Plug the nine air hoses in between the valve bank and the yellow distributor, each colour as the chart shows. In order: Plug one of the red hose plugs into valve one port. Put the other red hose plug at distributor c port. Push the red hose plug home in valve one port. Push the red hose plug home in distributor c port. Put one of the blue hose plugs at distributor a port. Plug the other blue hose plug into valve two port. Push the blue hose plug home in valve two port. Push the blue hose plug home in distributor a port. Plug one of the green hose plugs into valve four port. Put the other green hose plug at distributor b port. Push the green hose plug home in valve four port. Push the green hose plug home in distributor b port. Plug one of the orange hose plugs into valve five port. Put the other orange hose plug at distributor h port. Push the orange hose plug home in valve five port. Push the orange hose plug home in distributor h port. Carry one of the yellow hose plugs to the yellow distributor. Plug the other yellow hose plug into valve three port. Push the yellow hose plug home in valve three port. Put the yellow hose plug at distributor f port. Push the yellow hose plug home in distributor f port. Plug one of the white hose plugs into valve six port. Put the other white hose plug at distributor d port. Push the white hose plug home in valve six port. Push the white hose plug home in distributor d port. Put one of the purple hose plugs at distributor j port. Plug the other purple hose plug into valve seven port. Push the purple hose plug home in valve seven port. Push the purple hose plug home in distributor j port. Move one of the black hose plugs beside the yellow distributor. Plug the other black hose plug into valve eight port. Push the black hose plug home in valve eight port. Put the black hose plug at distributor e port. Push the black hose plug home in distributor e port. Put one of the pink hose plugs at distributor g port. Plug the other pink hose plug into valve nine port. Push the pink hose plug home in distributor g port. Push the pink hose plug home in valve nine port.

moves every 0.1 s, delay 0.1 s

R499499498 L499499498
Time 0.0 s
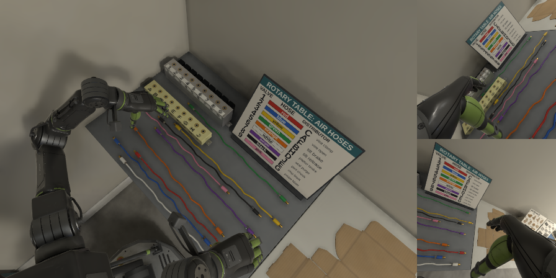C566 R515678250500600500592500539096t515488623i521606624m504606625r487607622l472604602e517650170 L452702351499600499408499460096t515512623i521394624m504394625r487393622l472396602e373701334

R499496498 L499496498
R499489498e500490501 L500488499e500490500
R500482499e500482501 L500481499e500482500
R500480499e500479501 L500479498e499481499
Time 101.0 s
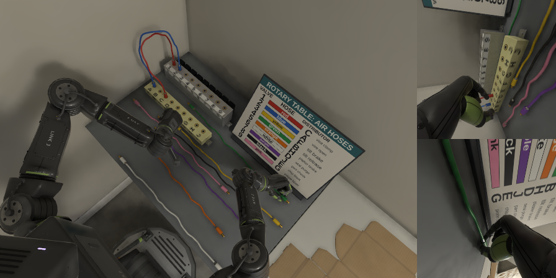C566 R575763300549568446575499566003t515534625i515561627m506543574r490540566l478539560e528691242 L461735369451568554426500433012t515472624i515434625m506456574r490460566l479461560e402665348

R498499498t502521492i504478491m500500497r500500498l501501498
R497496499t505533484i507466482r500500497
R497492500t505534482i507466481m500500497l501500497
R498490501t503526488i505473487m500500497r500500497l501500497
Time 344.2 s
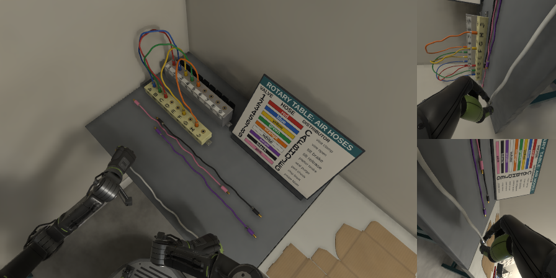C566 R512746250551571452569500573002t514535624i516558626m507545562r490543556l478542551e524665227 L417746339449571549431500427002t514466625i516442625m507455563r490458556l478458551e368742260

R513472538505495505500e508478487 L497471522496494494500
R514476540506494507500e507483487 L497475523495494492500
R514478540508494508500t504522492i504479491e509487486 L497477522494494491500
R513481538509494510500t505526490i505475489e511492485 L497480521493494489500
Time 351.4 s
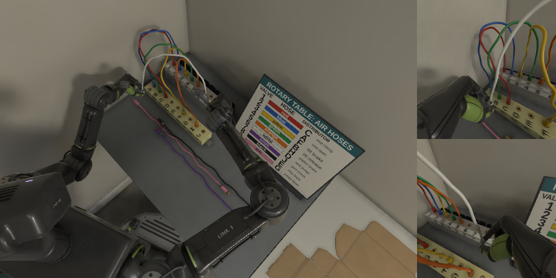C566 R505726380458584533566503576002t515535625i516558626m507545563r490543556l478542551e539672275 L434729399551585513515506401002t516465624i516442626m507455562r490456555l478458551e379742323

Lt500481493i503519492
hold
R500499504502500501500 L503499497501500499500e498500501
R500499514505499502500 L508498494501501496500e493500501
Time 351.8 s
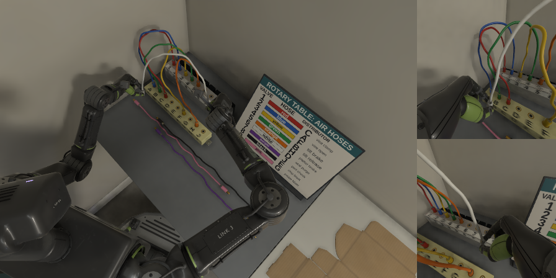C566 R505726381458584534565502576002t515535625i516558626m507545563r490543556l478542551e539672275 L435729398551585514515507401002t515465624i516442626m507455562r490456555l478458551e379742323

R501498524508498503500 L513498491502502494500e491501499
R502497532511498505500 L519498488502502492500e492502497
R506493529509501506500t502521492i504478491 L521497488502501491500e493502498
R514484520503507505500t502525490i505475489 L519495492502501491500e494500500
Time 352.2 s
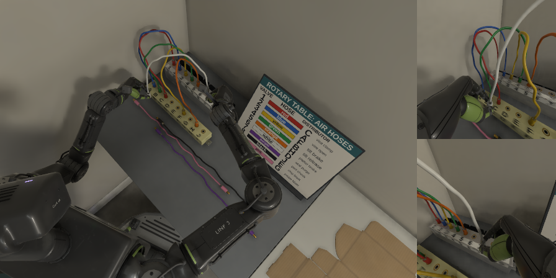C566 R506724394451576544564497577002t515535625i516558626m507545563r490543556l478542551e535677281 L443728394561578515514508401002t515465624i516442626m507455562r490456555l478458551e375743322

R511489515500509504500t503528488i506472486 L511494500499499492500e499497505
R497510517t502521492i504478491 L500493511496495495500e505493511
R488525517i504479491 L493493518495494498500e507490513
R488522514 L493494516495495500500
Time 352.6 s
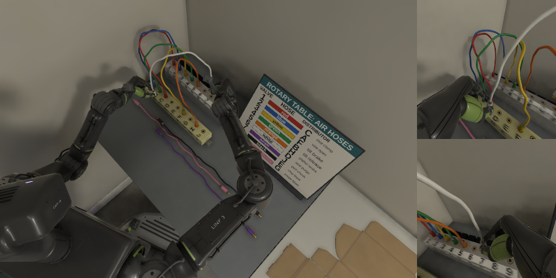C566 R506727402452574547570500571001t514535624i516558626m507545563r490543556l478542551e529679287 L445726398566574515520503402002t515465624i516442626m507455562r490456555l478458551e376741325

R493513508500501500500t503524490i504475488 L495496509497497500500
R497505502t502519493i503480492 L498497502
hold
Rt503519493
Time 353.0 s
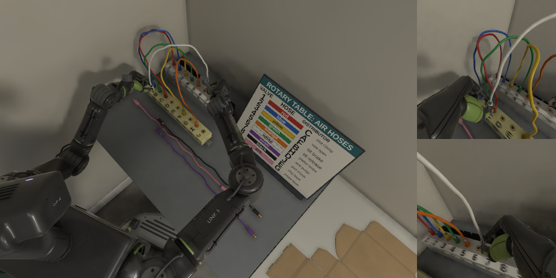C566 R504731404452574547570500571002t514535624i516558626m507545563r490543556l478542551e527681290 L444725401565574515522500402002t515465624i516442626m507455562r490456555l478458551e377739327

hold
hold
hold
L500500500
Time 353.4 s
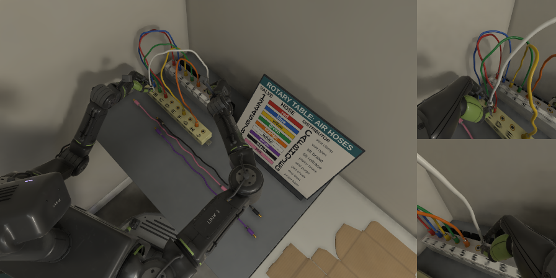C566 R504731404452574547571500571002t514535624i516558626m507545563r490543556l478542551e527681290 L444725401565574515522500403002t515465624i516442626m507455562r490456555l478458551e377739327

hold
hold
hold
hold
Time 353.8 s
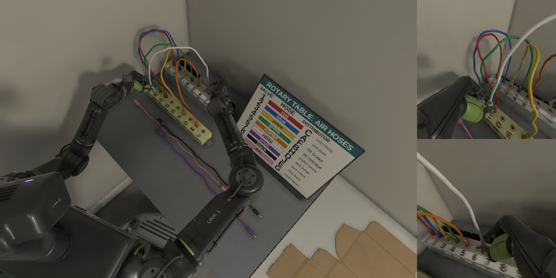C566 R504731404452574547571500571002t514535624i516558626m507545563r490543556l478542551e527681290 L444725401565574515522500402002t515465624i516442626m507455562r490456555l478458551e377739327

hold
hold
hold
hold
R496501502500500501500
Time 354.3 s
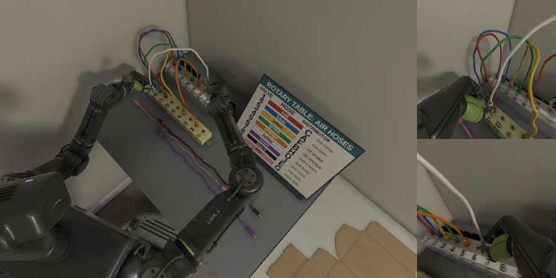C566 R504731404452574547571500571002t514535624i516558626m507545563r490543556l478542551e527681290 L444725401565574515522500402002t515465624i516442626m507455562r490456555l478458551e377739327

R491504507500500503500
R489505508500500503500
R490504507500500503500
R493502505500500502500
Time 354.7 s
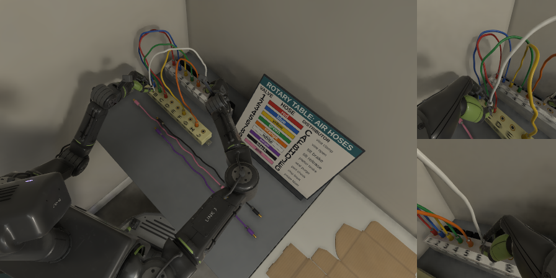C566 R501733407450572547570503571002t514535624i516558626m507545563r490543556l478542551e523684293 L444725401565574515522500403002t515465624i516442626m507455562r490456555l478458551e377739327

R496501502500500501500
hold
hold
hold
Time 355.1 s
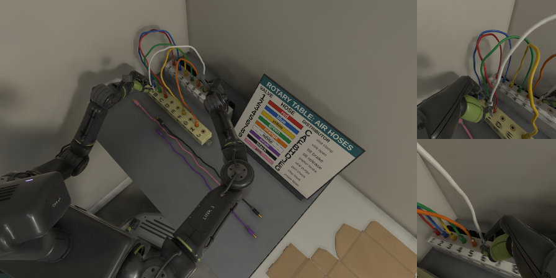C566 R499734409448572547570504571002t514535624i516558626m507545563r490543556l478542551e521684294 L444725401565574515522500402002t515465624i516442626m507455562r490456555l478458551e377739327

Rt504519493
hold
hold
hold
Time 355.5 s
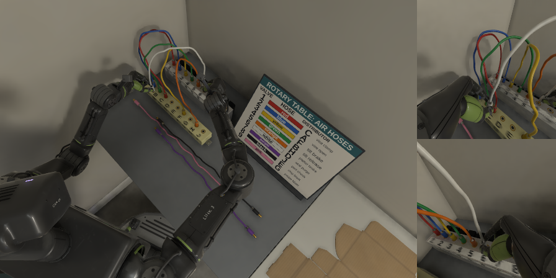C566 R500734409448572547570504571002t515535624i516558626m507545563r490543556l478542551e521684294 L444725401565574515522500402002t515465624i516442626m507455562r490456555l478458551e377739327

hold
hold
hold
R500501498501500498500
R501503499502500497500
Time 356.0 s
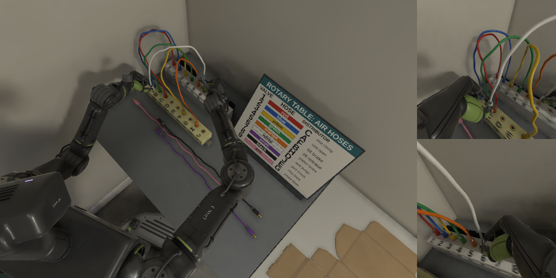C566 R500734409449572547570504571002t515535624i516558626m507545563r490543556l478542551e522685294 L444725401565574515522500402002t515465624i516442626m507455562r490456555l478458551e377739327

R502504499
R502503500501500499500
R502502500
R501502499
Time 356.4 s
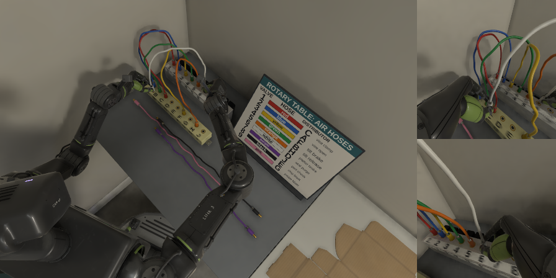C566 R501736409451572548570501571002t515535624i516558626m507545563r490543556l478542551e521686294 L444725401565574515522500402002t515465624i516442626m507455562r490456555l478458551e377739327

hold
hold
hold
hold
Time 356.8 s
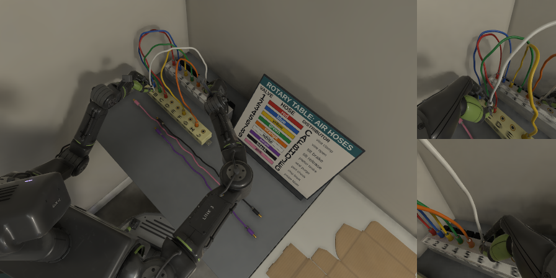C566 R501736409451572548570501571002t516535624i516558626m507545563r490543556l478542551e521686294 L444725401565574515522500402002t515465624i516442626m507455562r490456555l478458551e377739327

R498502497
R497504496t502521493i504479491
R498506497t502524490i505475488
R498507497t503528488i506471486
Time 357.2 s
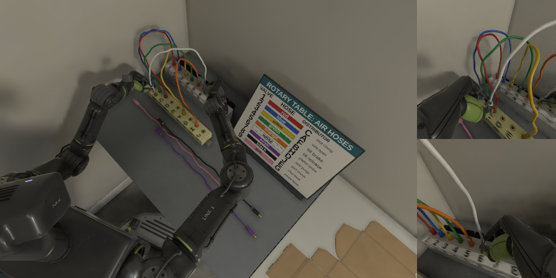C566 R501737409451572549570500571001t516535625i516558626m507545563r490543556l478542551e521687294 L444725401565574515522500402002t515465624i516442626m507455562r490456555l478458551e377739327

R497507497499500500500t503531486i506469484
Rt504535483i507466481
Rt504538480i508463478
hold
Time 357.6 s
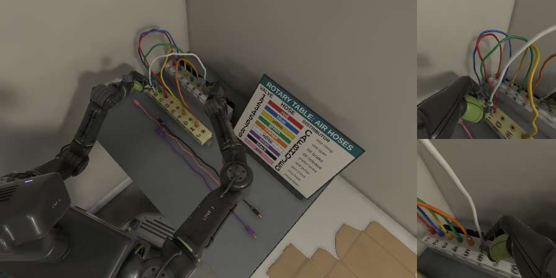C566 R501738409451572549571500571001t516535624i516557626m507545563r490543556l478542551e521687294 L444725401565574515522500402002t515465624i516442626m507455562r490456555l478458551e377739327

hold
hold
hold
hold
R499502498t503529487i506470485 Lt502482494i503520492
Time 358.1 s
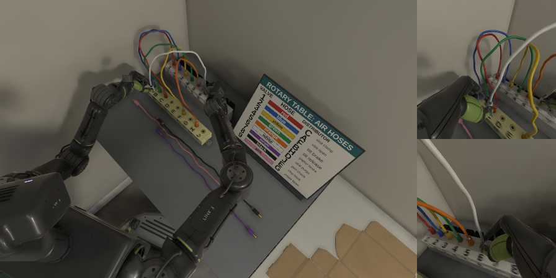C566 R501738409451572549571500571001t516536624i516558626m507545563r490543556l478542551e521687294 L444725401565574515522500402002t515465624i516442626m507455562r490456555l478458551e377739327

R499501498t501510497i502489497
R499499498t500499500i500501500
R499496498t500497500i500503500
R500491498t500495499i499504499e500492501
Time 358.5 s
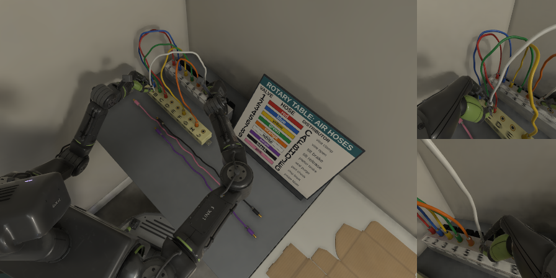C566 R501738409451573548570501571004t516533625i516560626m507545563r490543556l478542551e521687294 L444725401565574515522500402002t515466624i516442626m507455562r490456555l478458551e377739327

R501487498t500494500i499506499m500499505r500498504l500498504
R501489498t500496500i499504499m500499504l500499503
Rm499499507r500498507l501498506
Rt499500500m499500504r500500504l500500503
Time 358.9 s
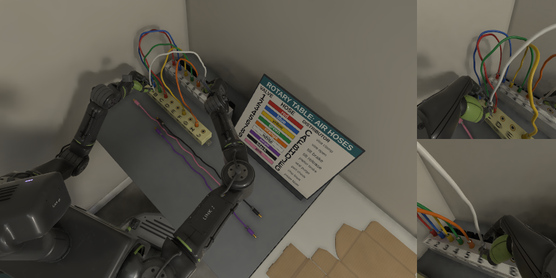C566 R501734409451572548570501571011t516529624i515565625m507544567r490541560l478540555e522684294 L444725401565574515522500402002t515466624i516443626m507455562r490456555l478458551e377739327

Ri500499500m500501504r500500502l500500503
Rt499505500i500497500m500500505r500499504l500499503
R499500499t500505500
R498500500t500505500i500497500
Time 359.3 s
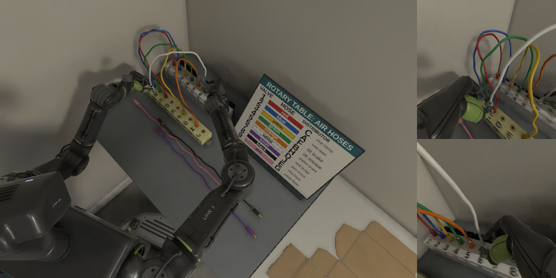C566 R501734409451572548570501571006t515532624i515563625m506544573r490540565l478539559e522684294 L444725401565574515522500402002t515466624i516443626m507455562r490456555l478458551e377739327

Rt500504500i500497500
R500498499t500504500i500497500
Rt500502500i500496500
Rt500499500i500496500
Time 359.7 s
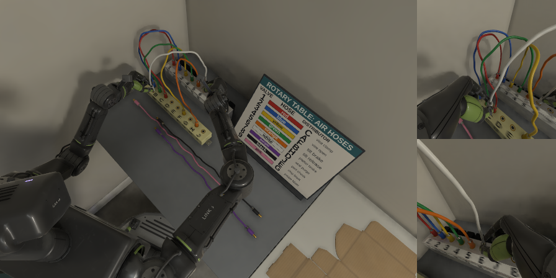C566 R501734409451572548570501571001t515535625i516560625m506544574r490540566l478539559e521684294 L444725401565574515522500402002t515466624i516443626m507455562r490456555l478458551e377739327

R499499498i500496501
R499500498i500496500
R499503498t501505499i501496499
R499506498t501509498i501494497m500500498r500501498l501501499
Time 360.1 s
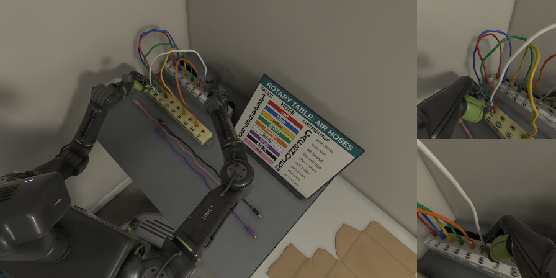C566 R501734409451572548570501571001t515534625i516556626m506544574r490540566l478539559e521684294 L444725401565574515522500402002t515466624i516443626m507455562r490456555l478458551e377739327

R498508498t500510498i501494498m500500497l501501498
R498511498i501493498m500500497r500500497
R498514497t499507498r500500498l500500498
R498516497m500500499
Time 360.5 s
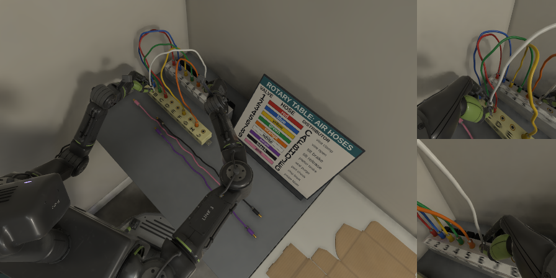C566 R501735409450571549570500571000t517536625i517557626m506544571r490540563l479540557e521686294 L444725401565574515522500402002t515466624i516443626m507455562r490456555l478458551e377739327

R498519497t499508497
R498520497498500499500
R498517497
hold
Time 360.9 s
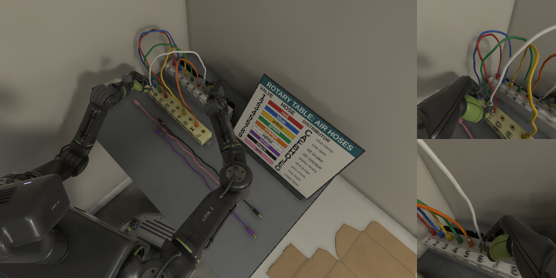C566 R501738409451572549571500571001t520535624i516558626m506544571r490540563l479540557e521688294 L444725401565574515522500402002t515466624i516443626m507455562r490456555l478458551e377739327

hold
Rt501509498i501492497m500500499r500501499
Rl500500499
Rt502508498i501495498
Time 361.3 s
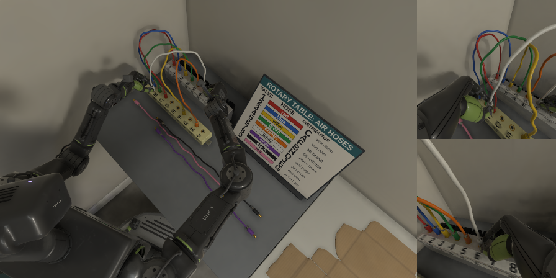C566 R502741408451572549571500571000t516537624i516556625m506544570r490541562l479540556e521688294 L444725401565574515522500402002t515466624i516443626m507455562r490456555l478458551e377739327

hold
Rt502506498
R498502499t500502499i500498499
R499502499t500499500i500501500
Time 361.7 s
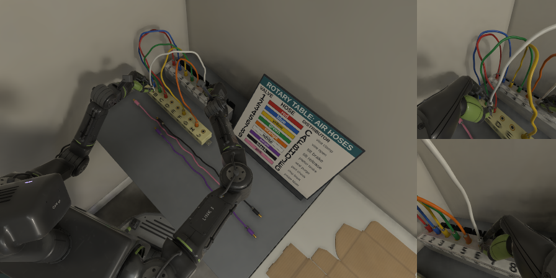C566 R502741408451573549571500571000t517537624i516556625m506544570r490541562l478540556e521688294 L444725401565574515522500402002t515466624i516443626m507455562r490456555l478458551e377739327

R499499499t499497500i499503500
R498495499t499495500i499505500
R498485500t499493500i499508500m500500502r500500502l500500502
R498477500i499506500
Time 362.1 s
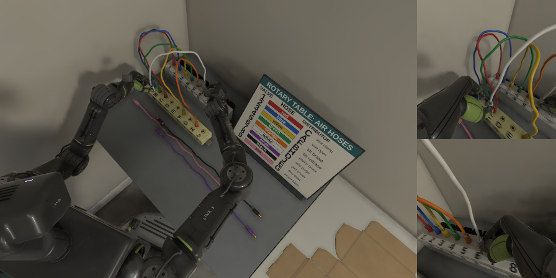C566 R501739409451573548570500571005t516532624i516561625m506544570r490541562l478540556e521687294 L444725401565574515522500403002t514466624i516443626m507455562r490456555l478458551e377739327

R499482499m500500502e500488502
R499493498t500499500m500500502r500500502l500500502e499495501
Re498500502
Rm500500502
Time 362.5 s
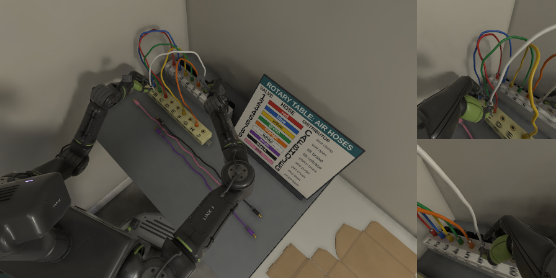C566 R501734409451573548570500571010t515529624i515564625m506544573r490541565l478539559e522684294 L444725401565574515522500403002t514466624i516443626m507455562r490456555l478458551e377739327

R500498498t500498500i500502500r500499501l501500501
R504491490 L503503497500497500500
R509482480 L506508496500494500500e502502497
R514475471499500499500 L509512494500491500500e500502498
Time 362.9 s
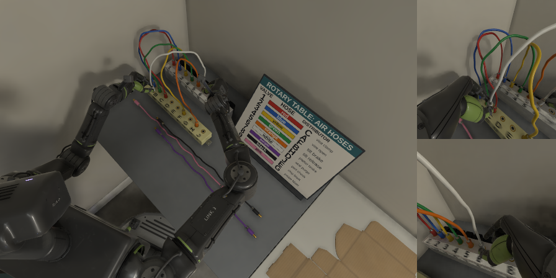C566 R503731405451573548571500571013t515527624i515566625m506544574r490540566l479539560e526682290 L445727401565574518527500404002t514466624i516443626m507455562r490456555l478458551e377740326

R516470464 L510515493500489500500e501502498
R514471460500499500500 L512517493500488500500e504501498
R510475456502498501500 L512518493500488500500e506500499
R501483453504497503500 L512518494500488500500e507499500
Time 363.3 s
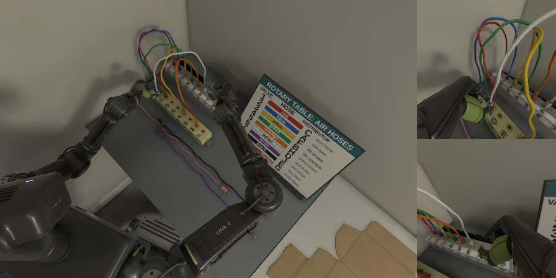C566 R510719388451572549570500571013t515527624i515566625m506544574r490540566l479539560e539675274 L450735399560574529544500410002t514466624i516443626m507455562r490456555l478458551e378741325

R492491451506497504500 L511517494499488500500e509498501
R490495459506497504500 L508513495500490500500e508498501
R492497470504497504500 L506510496500493500500t503481494e506498501
R494498484 L503505498
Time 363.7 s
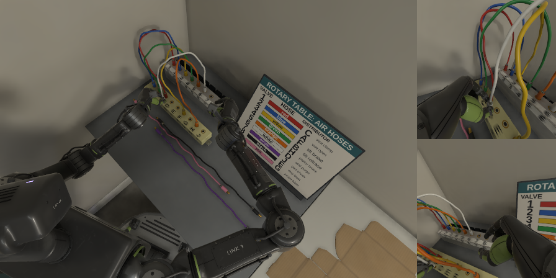C566 R507716371445565552567497574013t515527624i515566625m506544574r490540566l479539560e547678258 L454742397555575538557500418002t515466624i516443626m507455562r490456555l478458551e381740325

R496500495 L500501500500499500500
hold
hold
R499498499
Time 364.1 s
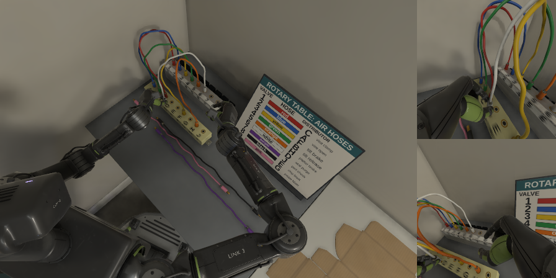C566 R506716370444565552567498574013t515527624i515566625m506544574r490540566l479539560e548678257 L455742397554575539558500418002t515466625i516442626m507455562r490456555l478458551e382740325

hold
L498498498
R499499499
hold
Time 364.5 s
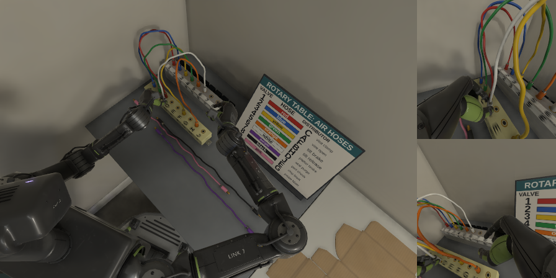C566 R507716370444565552567498574013t515527624i515566625m506544574r490540566l479539560e548678256 L454742397554575539558500418002t515466625i516442626m507455562r490456555l478458551e382740325

hold
R501500507498499502500 L504502503e501495508
R504502515496498504500 L510504506499500500500e502489514
R507503523495497505500 L512505508499500501500e504487515
R508502526494497505500 L511505508e505488513
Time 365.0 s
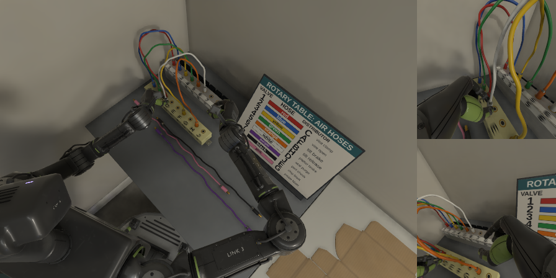C566 R508717374441565548565504576013t515527624i515566625m506544574r490540566l479539560e546675262 L458743399554575538558500418002t515466625i516442626m507455562r490456555l478458551e382737330

R507501522495498504500 L507504505e504492508
R504499515496498503500 L503501502
R501499506 L500499500500500500500
hold
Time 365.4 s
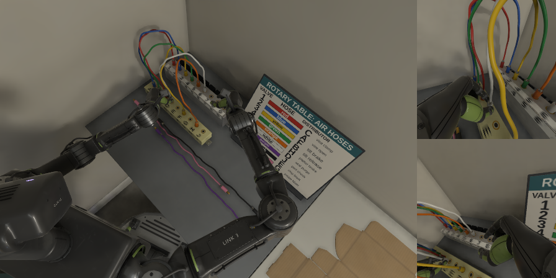C566 R511718383435564541562513577013t515527624i515566625m506544574r490540566l479539560e542673269 L461745401553576538558500418002t515466625i516442626m507455562r490456555l478458551e383735332

R499499499
hold
hold
hold
R498499500
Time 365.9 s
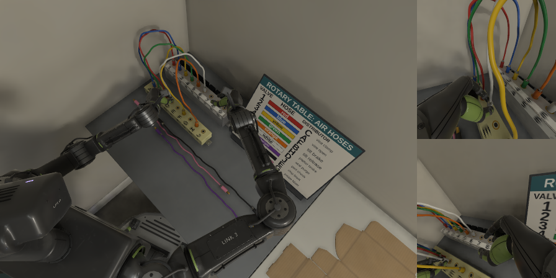C566 R511718383435564541562513577013t515527624i515566625m506544574r490540566l479539560e542673269 L461745401553576538558500418002t515466625i516442626m507455562r490456555l478458551e383735332

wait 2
R498498499
hold
L499499500
L500500500499500501500
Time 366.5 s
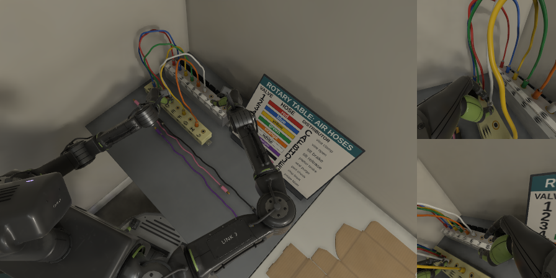C566 R511718383435564541562513577013t515527624i515566625m506544574r490540566l479539560e542673270 L461745401553576538558500418002t515466625i516442626m507455562r490456555l478458551e383735332

L500501501499500502500
L499502502499500502500
L498502501
L497502500
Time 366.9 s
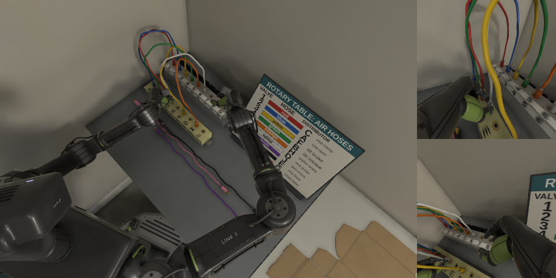C566 R511718383435564541562513577013t515527624i515566625m506544574r490540566l479539560e542673270 L461746402551577537558500418002t515466625i516442626m507455562r490456555l478458551e384734332

L497503500
L498502500
hold
Lt502478492i504523490
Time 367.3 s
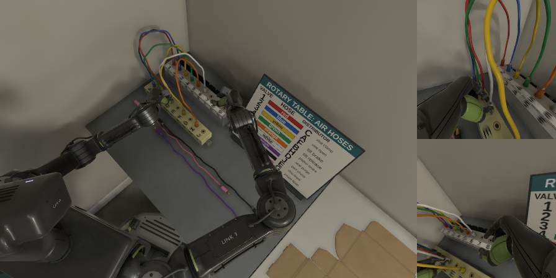C566 R511718383435564541562513577013t515527624i515566625m506544574r490540566l479539560e542673270 L460747402552577537558500418002t516466625i516442626m507455562r490456555l478458551e384734332

Lt503474489i505527487
Lt503470487i506530485
L499501500t504465483i507534480
L499503499t504462480i508537477
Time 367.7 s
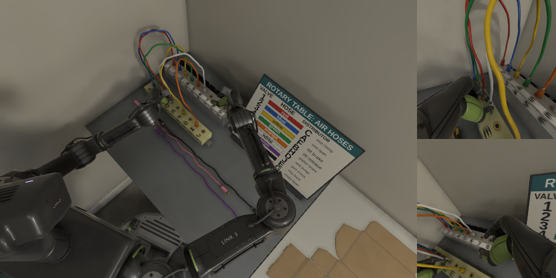C566 R511718383435564541562513577013t515527624i515566625m506544574r490540566l479539560e542673270 L460747402552577537558500418001t516465625i516443626m507455562r490456555l478458551e384734332

L499505498
L499507498t504463481
L499507498
hold
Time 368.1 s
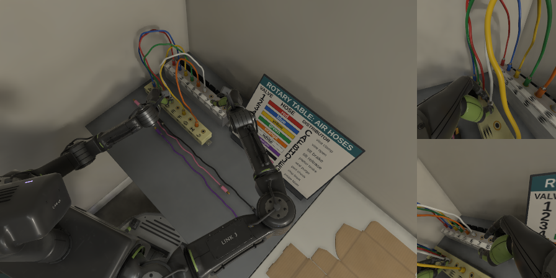C566 R511718383435564541562513577013t515527624i515566625m506544574r490540566l479539560e542673270 L460749402552577537558500418001t516465624i516443625m507455562r490456555l478458551e384735331

L500504499
hold
hold
hold
